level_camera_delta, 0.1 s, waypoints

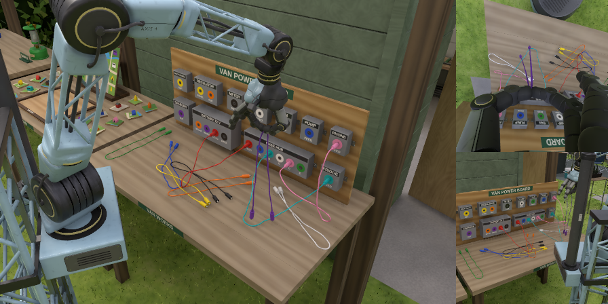R 113 581 1020, 0 99 17, -83 -9 55, 0, tips 0 -11 159, 30 94 176, 0 7 162, -30 94 176. Base. Camera 985, 0 54 84, 100 -1 0

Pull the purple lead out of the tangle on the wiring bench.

R500500500t500523482i500500500m500464469r500500500 B500500500
